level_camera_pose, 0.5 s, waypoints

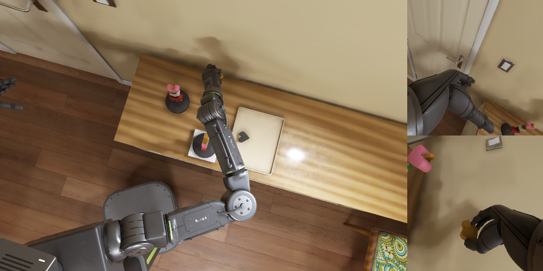R 57 1032 344, 47 75 47, -52 -20 83, 26, tips 14 21 104, 21 60 105, 5 60 105, -9 36 47, -18 35 43. L -552 867 233, 81 53 24, 40 -20 -89, 81, tips 13 10 103, 18 -89 104, 3 -89 105, -11 -90 102, -24 -88 86. Base. Camera 1357, 1 99 12, 100 -1 0
R514758336547575547448480583026t500500500i500500500m500500500r500500500l500500500 L362717308581553524540480411081t500500500i500500500m500500500r500500500l500500500 B500500500

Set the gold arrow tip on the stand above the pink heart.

R486759334552552568416514553012t501521493i498489497m500489496r500499501
